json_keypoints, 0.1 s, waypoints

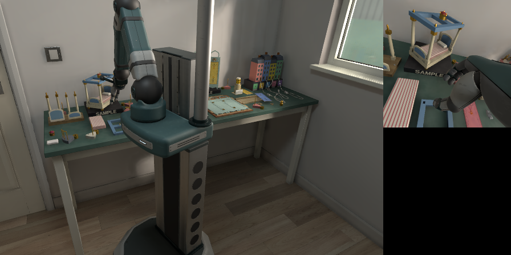R -34 -505 941, 27 -22 -94, -63 -78 0, 46, tips 15 16 124, 21 77 125, 4 77 126. Base. Camera 584 817 1479, -61 -65 -45, -74 67 3
{"arm": {"points": [-66.4, -478.5, 1053.1, -12.8, -479.6, 940.8, -54.3, -530.7, 940.8], "thumb": [15.3, 16.5, 124.0], "index": [21.2, 77.4, 125.0], "middle": [4.4, 77.2, 125.6]}, "base": [0.0, 0.0, 0.000]}

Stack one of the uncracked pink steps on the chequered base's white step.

{"arm": {"points": [-68.9, -478.6, 1053.0, -15.0, -479.6, 940.9, -56.3, -530.8, 940.8], "thumb": [15.4, 16.2, 124.0], "index": [20.9, 76.8, 124.8], "middle": [3.6, 77.5, 124.9]}, "base": [-109.0, 8.4, -0.158]}
